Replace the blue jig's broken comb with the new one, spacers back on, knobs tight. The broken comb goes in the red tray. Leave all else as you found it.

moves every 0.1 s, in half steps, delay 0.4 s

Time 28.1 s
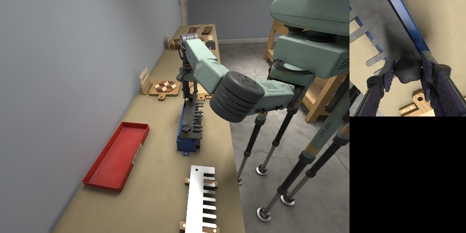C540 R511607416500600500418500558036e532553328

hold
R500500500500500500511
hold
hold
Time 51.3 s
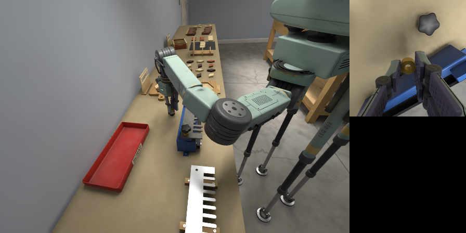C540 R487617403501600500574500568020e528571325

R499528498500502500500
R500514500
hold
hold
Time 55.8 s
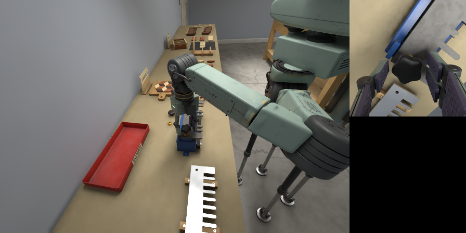C540 R503608360500600500589500546054e566564298

R500500500500500500460
R500500500500500500463
hold
hold
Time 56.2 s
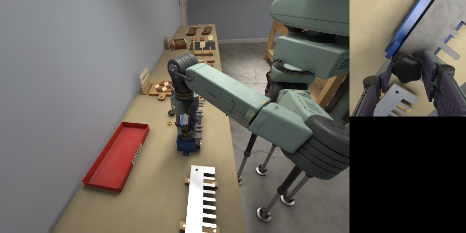C540 R503608360500600500589500546039e566564298

hold
hold
R500500500500458500500
R500500500500414500500
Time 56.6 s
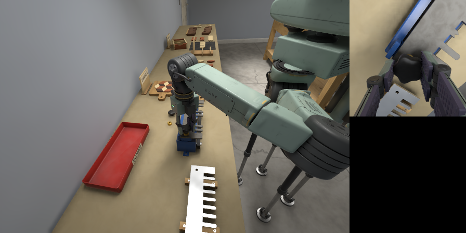C540 R503608360500600500589500546036e566564298

R500500500500390500500
R500500500500390500500
R500500500500388500500
R500500500500388500500e506482504
R500500500500392500500e503494501
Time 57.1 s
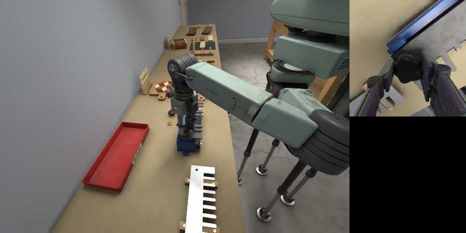C540 R503608360500600500566500575036e567561299

R500500500500390500500e497506499
R500500500500388500500e501496502
R500500500500390500500e497506499
R500500500500388500500e501494502
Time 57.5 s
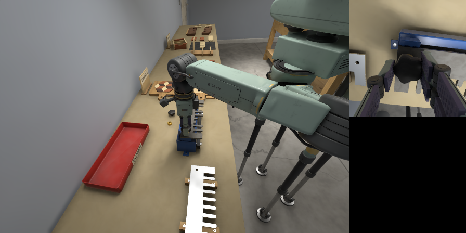C540 R503608360500600500494500600036e570553301

R500500500500390500500e497506499
R500500500500388500500e501494502
R500500500500388500500e497506499
R500500500500388500500e503492503
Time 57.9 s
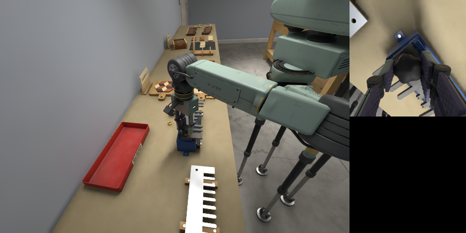C540 R503608360500600500426500568036e570553301

R500500500500396500500
R500500500500434500500
R500500500500474500500
hold
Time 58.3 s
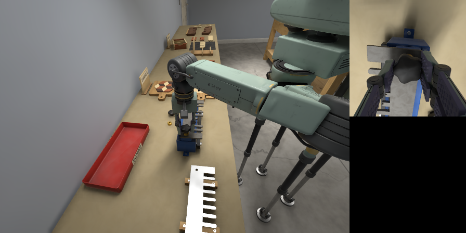C540 R503608360500600500400500496036e570553301

hold
R500500500500500500511
hold
hold
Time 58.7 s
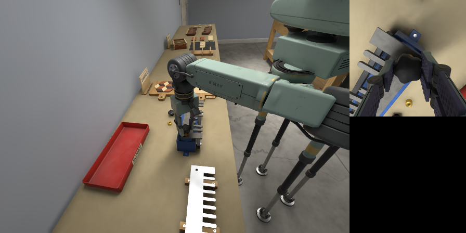C540 R503608360500600500409500458036e572550302

hold
R500500500500508500500
R500500500500544500500e490526491
R500500500500586500500
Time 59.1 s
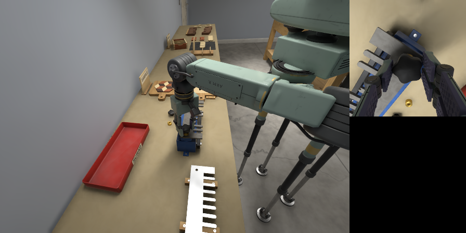C540 R503608360500600500409500458045e572550302

R500500500500608500500
R500500500500614500500
R500500500500616500500
R500500500500616500500
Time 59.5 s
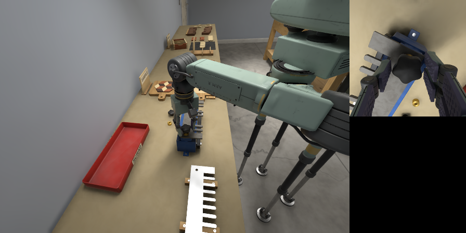C540 R503608360500600500403500476047e571552301

R500500500500616500500e493514499
R500500500500616500500e496502502
R500500500498614501500e501492502
R500500500500614500500e500500500
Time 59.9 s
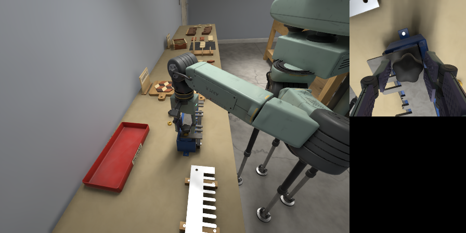C540 R503608360500600500415500553047e568561299

R500500500500614500500e503494501
R500500500500614500500
R500500500500616500500e500498500
R500500500500614500500e500500500
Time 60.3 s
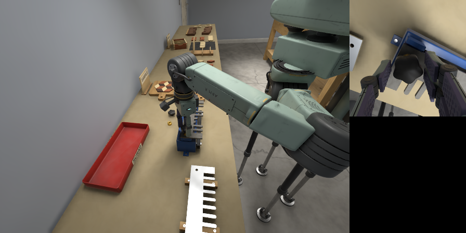C540 R503608360500600500480500598047e567563299

R500500500500614500500e505486502
R500500500500616500500
R500500500500614500500e500500500
R500500500502616499500e498502501
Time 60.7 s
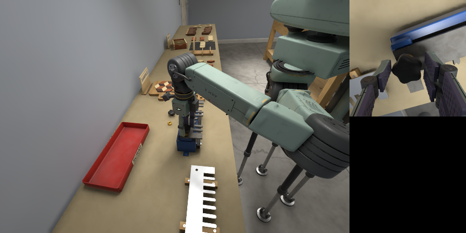C540 R503608360500600500557500582047e566563299

R500500500500614500500e503492501
R500500500500614500500e500500500
R500500500500614500500e497506499
R500500500500616500500e500502500
